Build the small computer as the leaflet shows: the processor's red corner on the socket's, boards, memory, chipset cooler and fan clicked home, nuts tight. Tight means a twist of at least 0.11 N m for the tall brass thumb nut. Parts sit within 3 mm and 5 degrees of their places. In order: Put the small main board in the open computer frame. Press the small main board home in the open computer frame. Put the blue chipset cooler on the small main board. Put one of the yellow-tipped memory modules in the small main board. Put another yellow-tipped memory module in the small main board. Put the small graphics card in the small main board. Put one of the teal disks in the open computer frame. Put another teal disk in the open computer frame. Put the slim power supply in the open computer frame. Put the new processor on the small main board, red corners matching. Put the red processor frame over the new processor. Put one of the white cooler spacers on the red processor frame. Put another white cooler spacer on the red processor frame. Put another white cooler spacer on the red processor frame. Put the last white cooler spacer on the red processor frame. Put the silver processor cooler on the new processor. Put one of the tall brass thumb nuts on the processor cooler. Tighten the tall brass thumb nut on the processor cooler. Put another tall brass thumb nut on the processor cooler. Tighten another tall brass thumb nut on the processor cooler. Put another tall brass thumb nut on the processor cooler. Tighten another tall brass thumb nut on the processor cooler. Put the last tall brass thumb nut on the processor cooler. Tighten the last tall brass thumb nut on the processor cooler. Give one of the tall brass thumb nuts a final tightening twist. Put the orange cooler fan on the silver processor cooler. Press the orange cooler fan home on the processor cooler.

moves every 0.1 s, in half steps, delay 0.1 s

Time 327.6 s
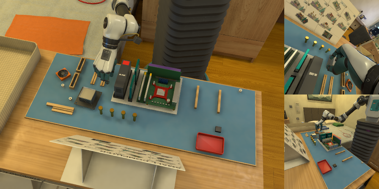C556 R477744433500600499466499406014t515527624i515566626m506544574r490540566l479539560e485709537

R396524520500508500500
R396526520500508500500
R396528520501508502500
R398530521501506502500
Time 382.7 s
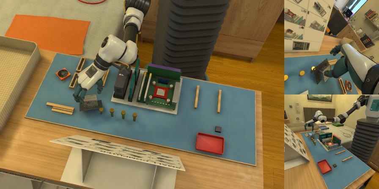C556 R465741409489599490428485432071t515504624i524590626m506590625r490540565l478541558e508710508

R499498518490464508500
R499498518490464508500
R499500518490464506500l501499501
R498498516489464505500
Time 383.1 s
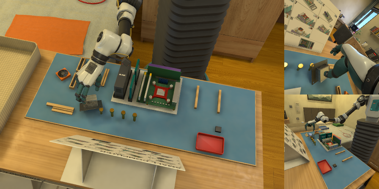C556 R465742411487597480449476417072t515503624i524590625m506590625r490540566l478539559e499713520

R499500518489464505500
R499500518489464505500
R499500518489464505500
R498500516488464503500
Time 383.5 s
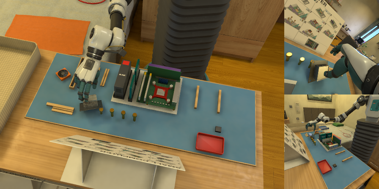C556 R464742414490595470473468409072t515503624i524590625m506590625r490540566l479539560e489711530

R496502517486466503500
R497504519484466502500
R497506523481466501500
R495506526481470501500
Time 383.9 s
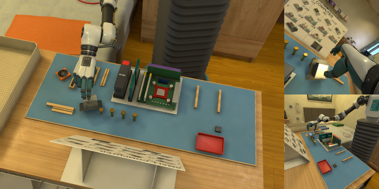C556 R463744417497591458496458409072t515503624i524590625m506591625r490540566l479539560e481706538

R495506524483476501500
R497506519487482499500
R498508516490486497500
R499506513491486499500
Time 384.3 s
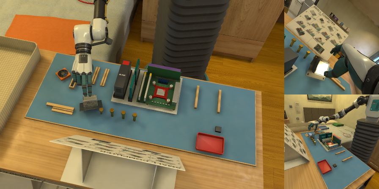C556 R462746421504586449508449414072t515503624i524590625m506591625r490540566l479539560e475700542

R501508513491488499500
R502512514493490499500
R503510512493492499500
R503510512493492499500
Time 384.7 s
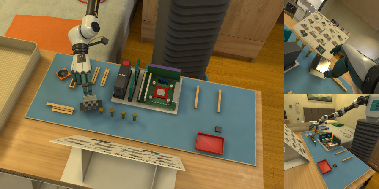C556 R461749423508583445514444418072t515503624i524590625m506591625r490540566l479539560e471695542

R504508509491492499500
R503508507491492499500
R503506503493494499500
R504506500
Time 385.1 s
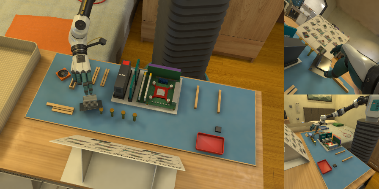C556 R461751424512579440518439423072t515503624i524590625m506591625r490540566l479539560e471694541

R504502500
R503498503500498500500
hold
hold
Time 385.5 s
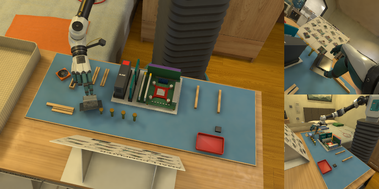C556 R461752424513579440518439423072t515503624i524590625m506591625r490540566l479539560e472695540

hold
hold
R504510488
R504524479
R508534471501500497500
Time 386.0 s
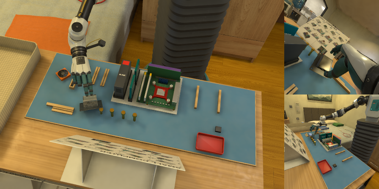C556 R461754422513579440518439423072t515503624i524590625m506591625r490540566l479539560e475698537

R508532473
R509522479
R506512489
R503502497
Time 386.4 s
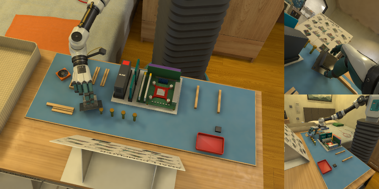C556 R462760418514579440518439423072t515503624i524590625m506591625r490540566l479539560e481702529

hold
hold
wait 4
R502494504
hold
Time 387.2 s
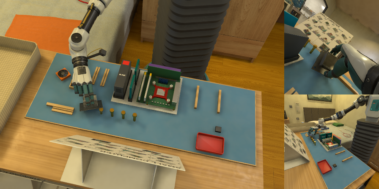C556 R462760417514579440518439423072t515503624i524590625m506591625r490540566l479539560e481702529

hold
hold
Rt500505500i500495500m500495500
hold
Rt500505500i500495500m500495500
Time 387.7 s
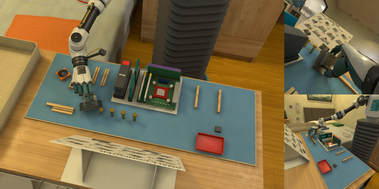C556 R462760418514579440518439423065t515507624i524586625m506587625r490540566l479539560e481702529

Rt500504500i500495500m500495500
Rt500504500i500495500m500495500
Rt500504500i500495500m500495500
Rt500504500i500495500m500495500
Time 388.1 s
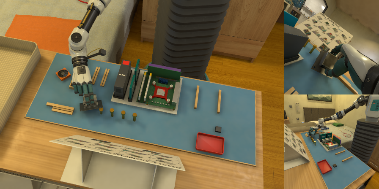C556 R462760418514579440518439423055t515511624i524581625m506582625r490540566l479539560e481702529

R503496503t500504500i500501500m500501500
Rt500503500i500499500m500498500
Rt501512499i500494500m500494499r500500498l500501498
Rt501519497i499488498m500488497r500500497l500500497
Rt501522496i499487498m500487497
R503490503t501523496i499486498m500486497r500500497l501500497
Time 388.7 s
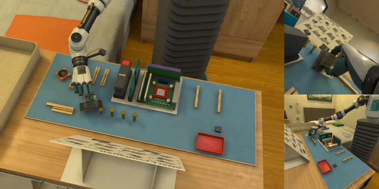C556 R462760418514579440518439423051t515514624i524580625m506580625r490540563l479539557e481702529

R503482503r500500497
R503470503l501501498
R504460500t502524495m499488497r500500497l500500498
R503464503
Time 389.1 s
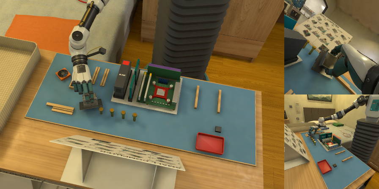C556 R462756418513579441518439423051t515513624i524579625m506579625r491540560l479540554e479701532

R503476503i499489498r500501497l500500498
hold
hold
Ri499489499r499501498l500501499
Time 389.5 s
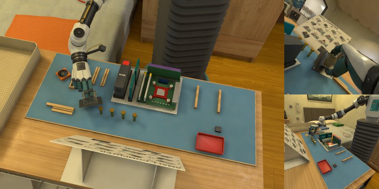C556 R462754418513579441518439423051t515513624i524579625m506579625r491541558l479540552e478700533

hold
hold
R506472500502500499500r500502499l500501499
R512452497504502500500
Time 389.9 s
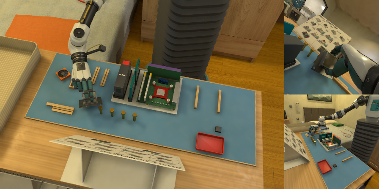C556 R462753418514579441517439422051t515513624i524579625m506579625r490542556l478541551e477699533

R520446496505504502500
R528452495507504501500
R533452491507506501500
R535454490507506501500
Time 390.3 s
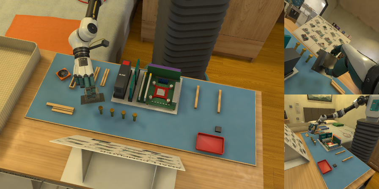C556 R467744416511583445516444419051t515513624i524579625m506579625r490543556l478542551e475699538

R539460488507506501500
R541464490509508501500
R545466488509508501500
R547468489512510502500
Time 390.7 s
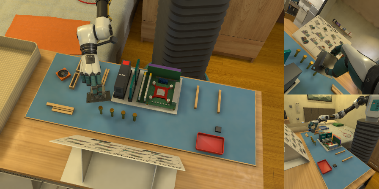C556 R474737414508586450512449415051t515513624i524579625m506579625r490543556l478542551e478703538

R565464489516512502500
R584462489520514502500
R595464493522516502500
R596472502522518502500
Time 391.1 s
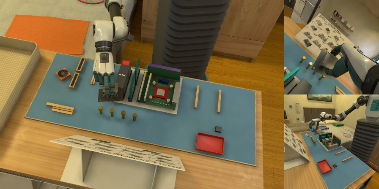C556 R489731412503592461505461408051t515513624i524579625m506579625r490543556l478542551e489711532

R596480512522516502500
R597488521522516502500
R593496527522514500500
R592504534521514498500
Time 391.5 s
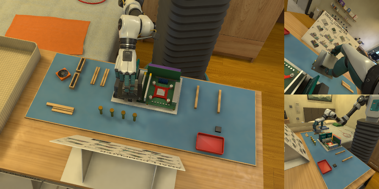C556 R508730416499597476493476403051t515513624i524579625m506579625r490543556l478542551e509721525

R587512538519512499500
R586518540519512499500
R582528542519510499500
R576538542516510498500
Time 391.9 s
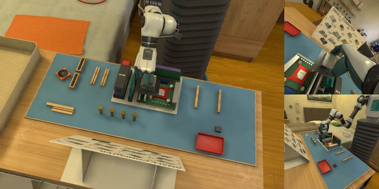C556 R525734425498599489484489402051t515513624i524579626m506579625r490543556l478542551e530727524

R568554539514510498500
R554562532512508497500
R539564521508504499500
R521554513504502500500
